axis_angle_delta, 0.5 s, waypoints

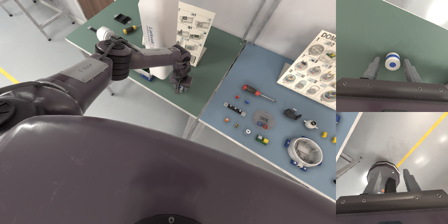R 109 -540 1054, -1 0 -100, -87 -50 0, 50. L 590 114 875, 17 0 -99, -1 100 0, 52. Base. Head 20 66. Camera 110 17 1606, 38 14 -91, 34 -94 0

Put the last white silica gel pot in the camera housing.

right position: 0.0 0.0 0.0; rotation: 0.93 0.31 -0.19 0.4
left position: 0.0 0.0 0.0; rotation: -0.32 -0.95 -0.06 0.3; gripper: 2.3
base: 0.0 0.0 0.0
